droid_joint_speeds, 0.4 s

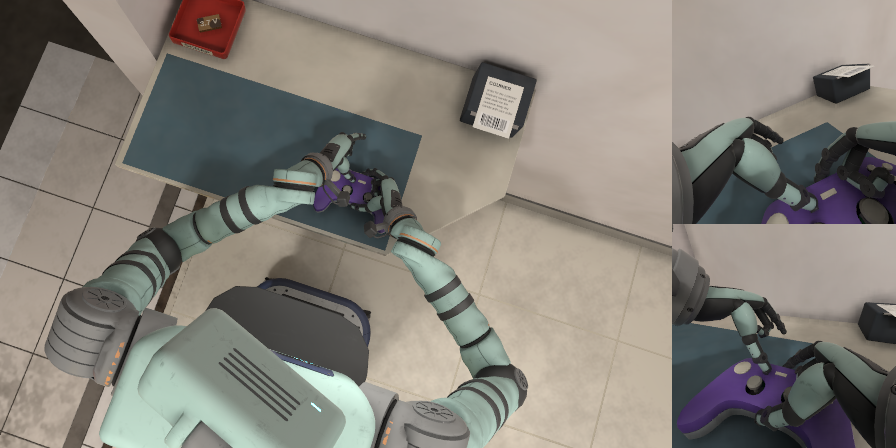R joints 18 35 -43 111 37 -49 87, 420 -43 30, 1 71 -71, 100 -2 -1, 40, tips 13 3 104, 13 74 105, 5 38 53. L joints 25 13 -39 102 22 -73 84, 476 -14 51, 17 -45 -88, -99 -6 -15, 53, tips 13 5 104, 12 -84 105, 5 -36 62. Torso joints 343. Base. Camera 149 -66 1204, 16 4 -99, 31 -95 1

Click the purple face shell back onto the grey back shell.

[0.01, 0.00, -0.01, -0.03, 0.00, 0.03, -0.02, 0.69, 0.000, 0.000, 0.000, 0.000, 0.000, 0.000, 0.000, 0.000, 0.000, -0.03, 0.00, -0.01, -0.08, -0.05, 0.11, -0.01, 0.35, 0.000, 0.000, 0.000, 0.000, 0.000, 0.000, 0.000, 0.000, 0.000, -0.001, 0.000, 0.000, 0.000]
